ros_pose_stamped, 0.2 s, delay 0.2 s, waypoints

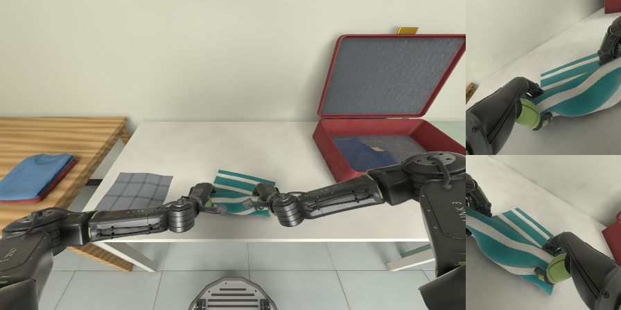R 417 -91 38, 8 20 -98, 100 -1 8, 29, tips 15 25 124, 21 70 125, 4 69 125, -13 68 122, -28 70 109. L 426 81 37, 18 -20 -96, -98 1 -19, 29, tips 15 -25 124, 21 -69 125, 4 -69 125, -12 -68 122, -27 -70 109. Base. Head 0 46. Camera 103 0 625, 69 0 -72, 0 -100 0
right_pose: {position: {x: 0.4166, y: -0.0906, z: 0.0385}, orientation: {x: -0.704, y: -0.702, z: -0.099, w: 0.044}}
right_gripper: {position: 0.0291}
right_thumb: {thumb_x: 0.0152, thumb_y: 0.0255, thumb_z: 0.1245}
right_index: {index_x: 0.0212, index_y: 0.0697, index_z: 0.1254}
right_middle: {middle_x: 0.0041, middle_y: 0.0695, middle_z: 0.1254}
right_ring: {ring_x: -0.0128, ring_y: 0.0683, ring_z: 0.1219}
right_little: {little_x: -0.0276, little_y: 0.0703, little_z: 0.1093}
left_pose: {position: {x: 0.4259, y: 0.0810, z: 0.0372}, orientation: {x: 0.691, y: -0.710, z: 0.136, w: 0.003}}
left_gripper: {position: 0.0293}
left_thumb: {thumb_x: 0.0150, thumb_y: -0.0249, thumb_z: 0.1244}
left_index: {index_x: 0.0207, index_y: -0.0692, index_z: 0.1254}
left_middle: {middle_x: 0.0041, middle_y: -0.0692, middle_z: 0.1251}
left_ring: {ring_x: -0.0124, ring_y: -0.0679, ring_z: 0.1220}
left_little: {little_x: -0.0273, little_y: -0.0700, little_z: 0.1094}
base: {forward: 0.0000, left: 0.0000, turn_left: 0.000}
head: {pan: 0.001, tilt: 0.801}

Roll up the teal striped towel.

right_pose: {position: {x: 0.4166, y: -0.0906, z: 0.0425}, orientation: {x: -0.700, y: -0.704, z: -0.117, w: 0.025}}
right_gripper: {position: 0.0000}
right_thumb: {thumb_x: 0.0188, thumb_y: 0.0626, thumb_z: 0.1104}
right_index: {index_x: 0.0206, index_y: 0.0494, index_z: 0.1194}
right_middle: {middle_x: 0.0040, middle_y: 0.0585, middle_z: 0.1217}
right_ring: {ring_x: -0.0128, ring_y: 0.0636, ring_z: 0.1220}
right_little: {little_x: -0.0277, little_y: 0.0654, little_z: 0.1092}
left_pose: {position: {x: 0.4259, y: 0.0810, z: 0.0412}, orientation: {x: 0.691, y: -0.710, z: 0.134, w: 0.004}}
left_gripper: {position: 0.0000}
left_thumb: {thumb_x: 0.0185, thumb_y: -0.0621, thumb_z: 0.1106}
left_index: {index_x: 0.0207, index_y: -0.0504, index_z: 0.1202}
left_middle: {middle_x: 0.0041, middle_y: -0.0591, middle_z: 0.1225}
left_ring: {ring_x: -0.0124, ring_y: -0.0639, ring_z: 0.1220}
left_little: {little_x: -0.0274, little_y: -0.0653, little_z: 0.1094}
base: {forward: -0.0006, left: -0.0001, turn_left: 0.000}
head: {pan: 0.001, tilt: 0.799}
